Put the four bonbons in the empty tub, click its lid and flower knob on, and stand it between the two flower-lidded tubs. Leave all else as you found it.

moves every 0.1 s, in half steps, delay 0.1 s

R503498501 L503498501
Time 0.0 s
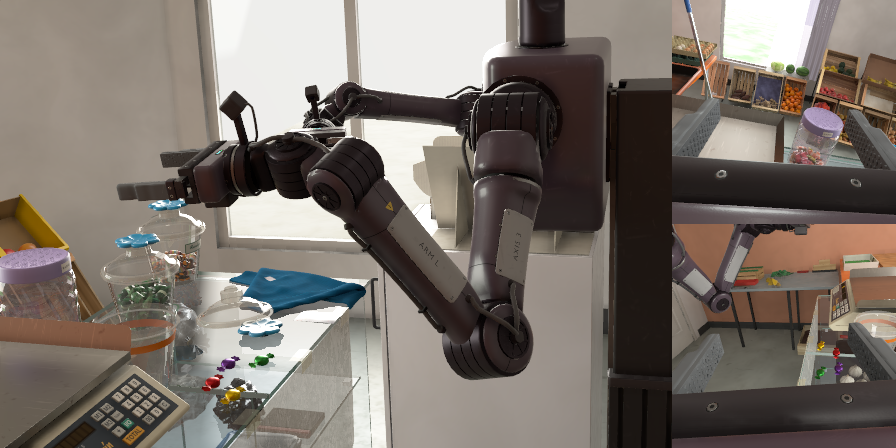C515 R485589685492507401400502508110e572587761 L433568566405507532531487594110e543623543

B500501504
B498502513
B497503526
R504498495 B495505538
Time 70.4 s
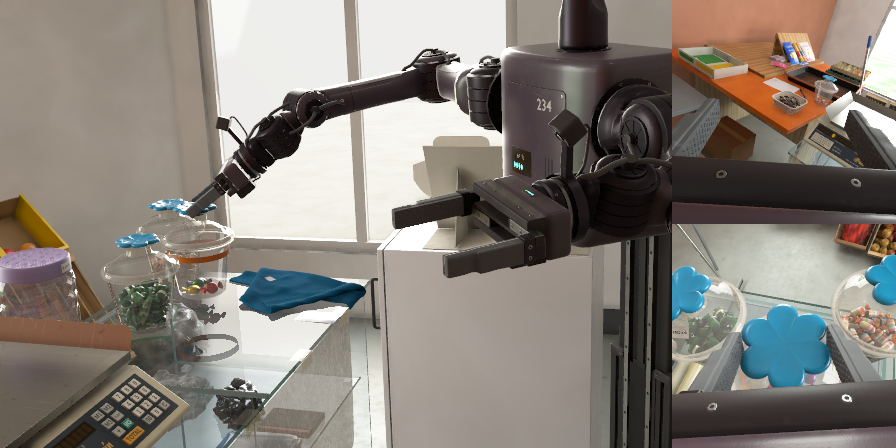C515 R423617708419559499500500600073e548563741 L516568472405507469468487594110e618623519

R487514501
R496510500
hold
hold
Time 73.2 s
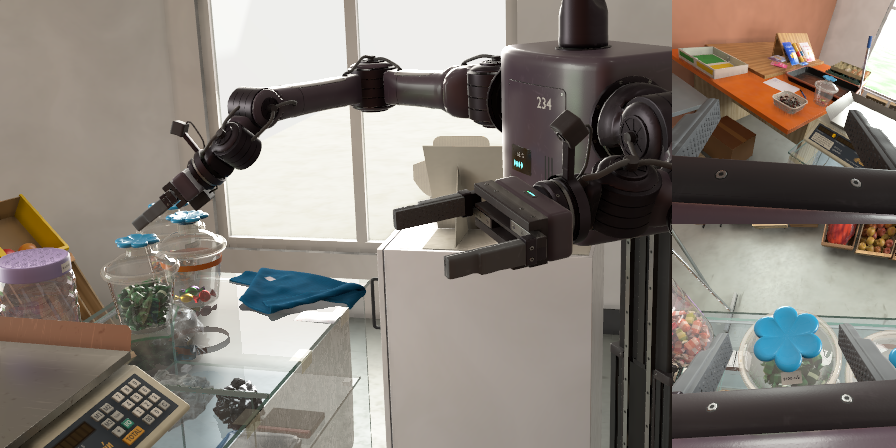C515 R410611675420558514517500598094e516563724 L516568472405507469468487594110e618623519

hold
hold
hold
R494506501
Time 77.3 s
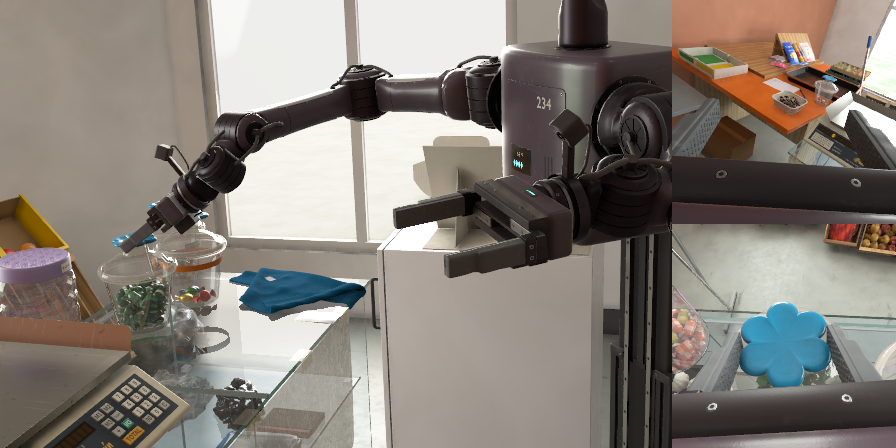C515 R403621672420559514517500599073e511566719 L516568472405507469468487594110e618623519

R503498489
R503496489
R504498491
R503502493
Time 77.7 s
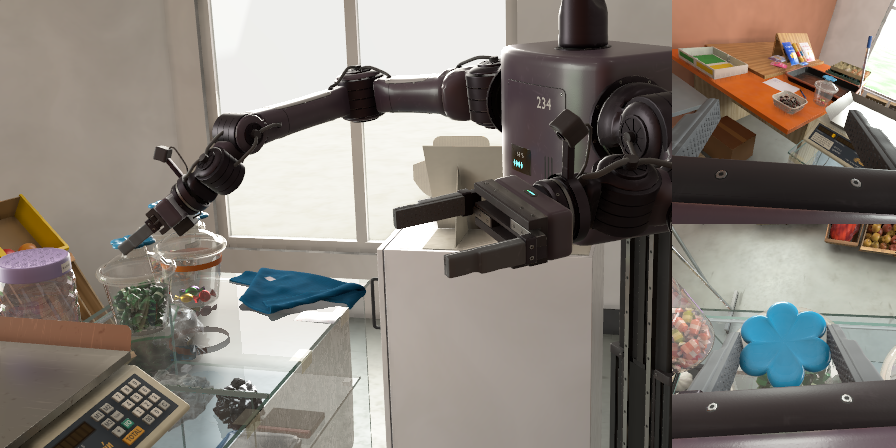C515 R403621670420559514517500599073e510567717 L516568472405507469468487594110e618623519

R503502498
R503502498
hold
hold
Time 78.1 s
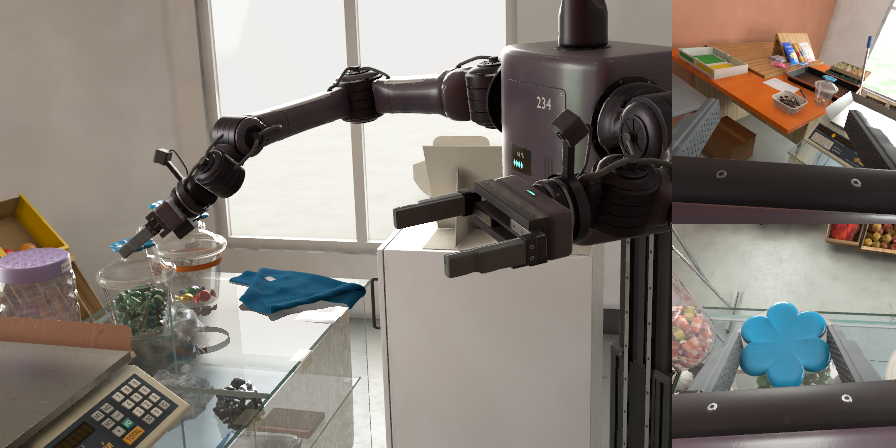C515 R403622669420559514517500599073e510567717 L516568472405507469468487594110e618623519

hold
R503498501500500500521
hold
hold
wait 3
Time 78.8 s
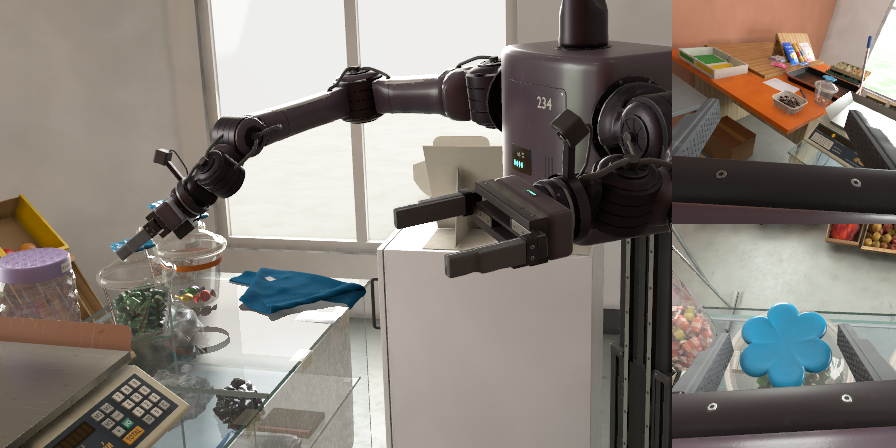C515 R403622669420559514517500599094e510567717 L516568472405507469468487594110e618623519

R505492501
R509480504
R518468515500498500500
R531462533500494500500
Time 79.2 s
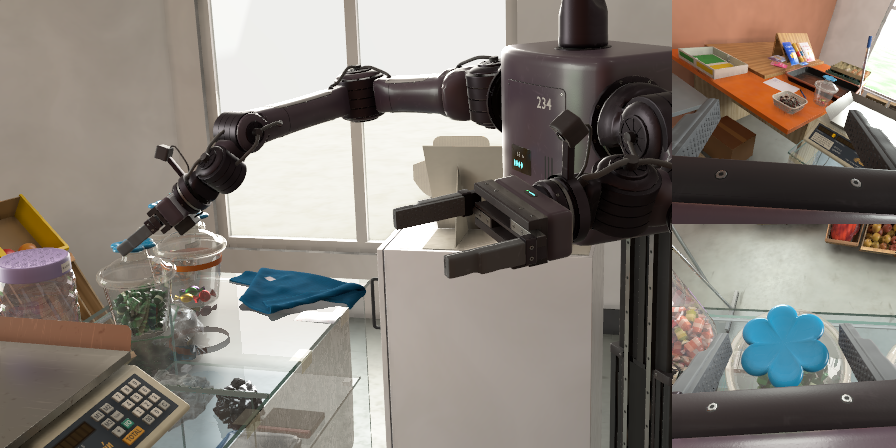C515 R404618670420559513516500599094e512566719 L516568472405507469468487594110e618623519

R541464552500492500500
R546472573499490498500
R549476585499490498500
R551480588501488497500
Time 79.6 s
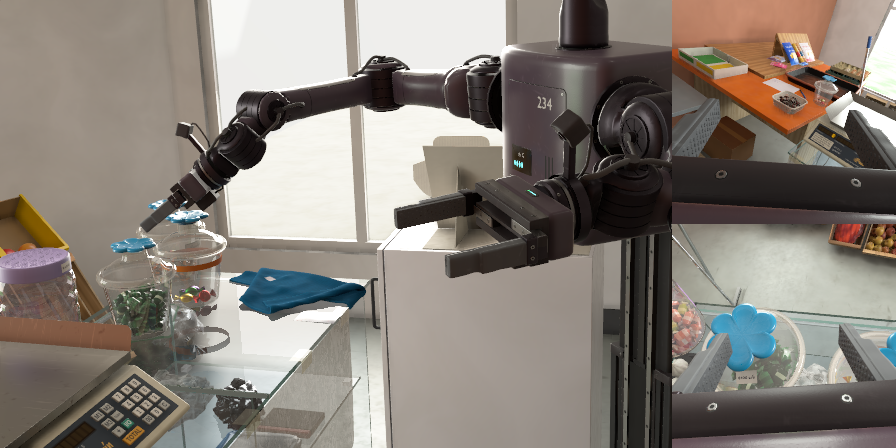C515 R414612685420560507509500600094e527564732 L516568472405507469468487594110e618623519

R553484587501488497500
R554488589499488498500e593500542
R546490577500490500500e582506528
R535494558500492500500e557506517
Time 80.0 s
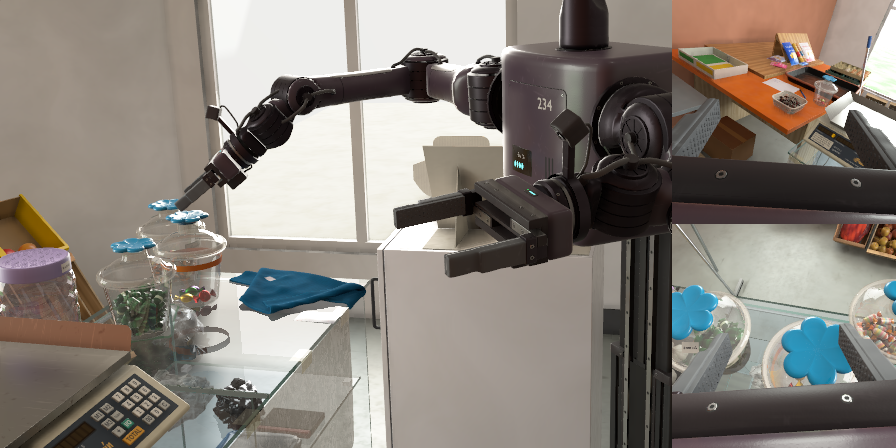C515 R425609704420560501501500600094e547564741 L516568472405507469468487594110e618623519

R520496533
hold
R502498499
R502498499
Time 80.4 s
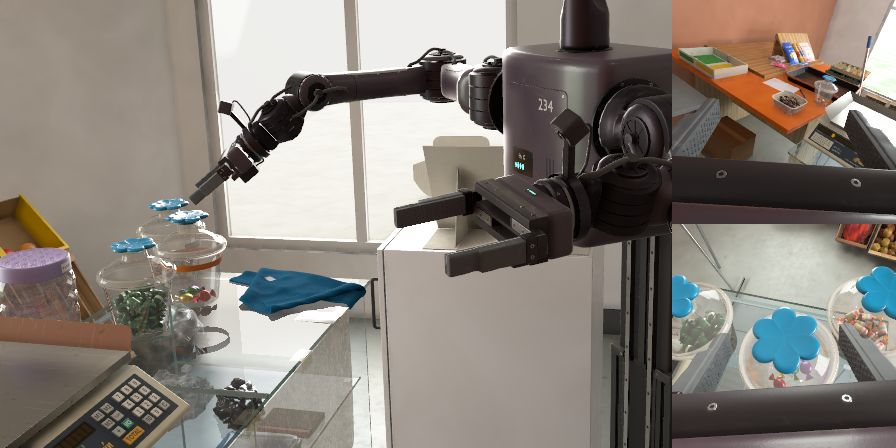C515 R427609708420561499499500600094e551564742 L516568472405507469468487594110e618623518

hold
R501502502
R491508501
R481518500
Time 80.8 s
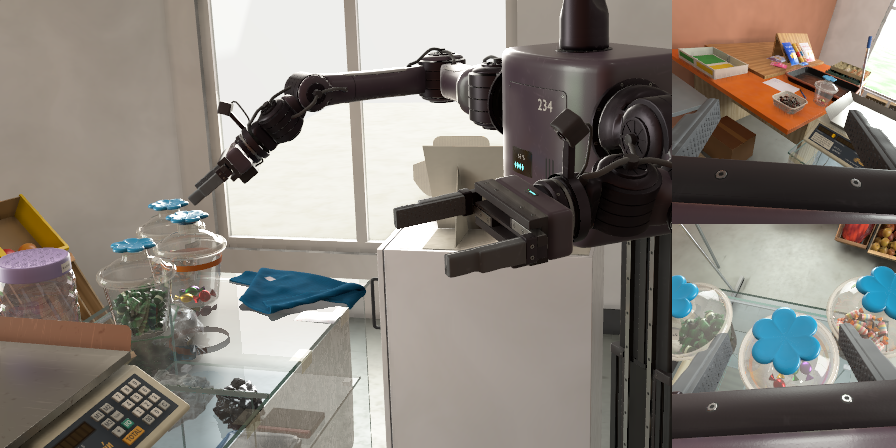C515 R426610708420561499499500600094e550564742 L516568472405507469468487594110e618623519

R473530498
R477534500502500499500
R488532500
R497526499
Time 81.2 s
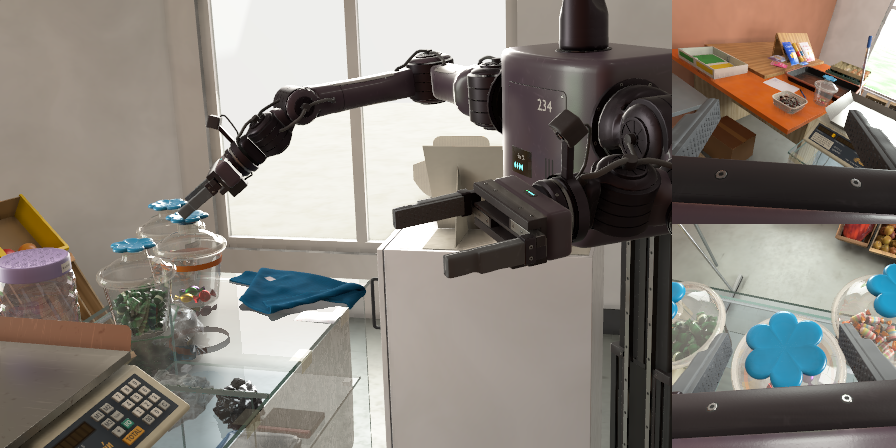C515 R421617708421561499499499600094e545564740 L516568472405507469468487594110e618623519

R503518501
R504508500
hold
hold
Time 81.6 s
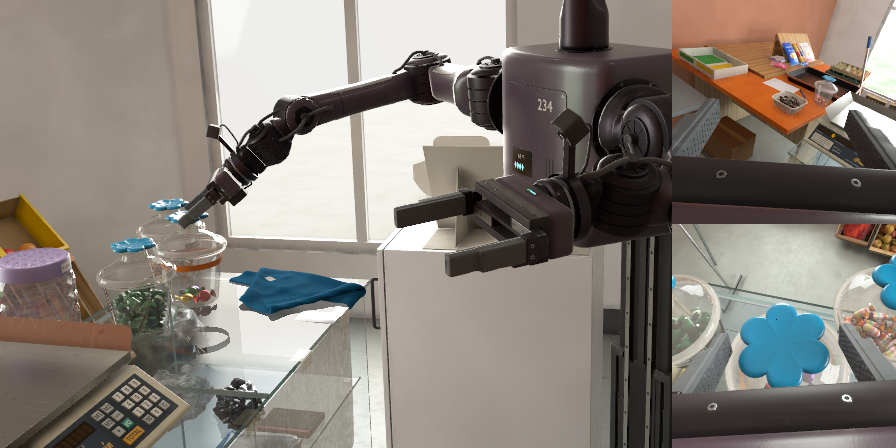C515 R421620708421561499499499600094e545564740 L516568472405507469468487594110e618623519

R502498499500500500472
hold
R503498501
hold
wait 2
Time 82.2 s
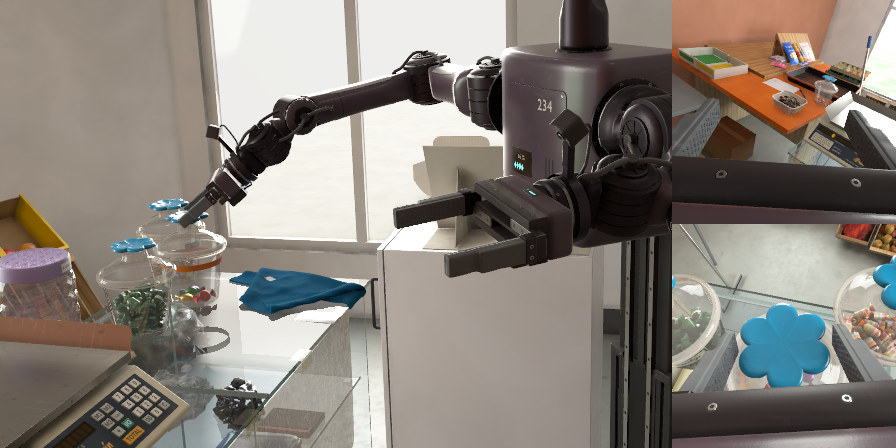C515 R421620708421561499499499600074e545564740 L516568472405507469468487594110e618623519

hold
hold
R500496496500500500492
R495492491
R485490486
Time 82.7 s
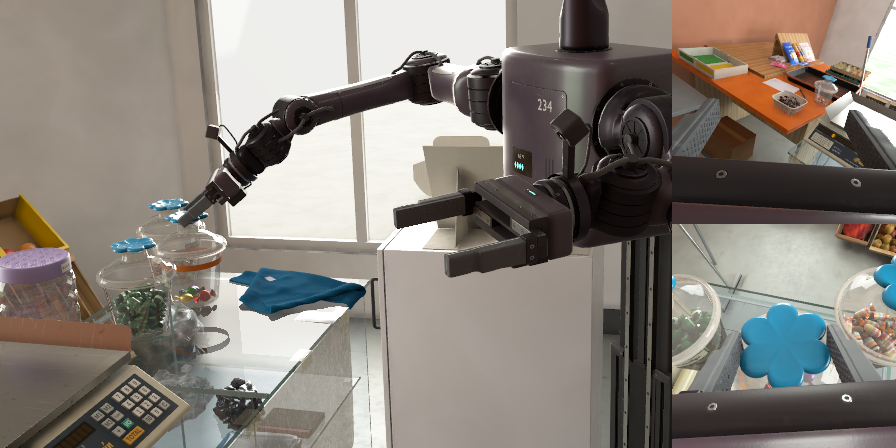C515 R420620708421561499499499600073e544564740 L516568472405507469468487594110e618623519

R474490483
R466492486
R463496492
R462498499
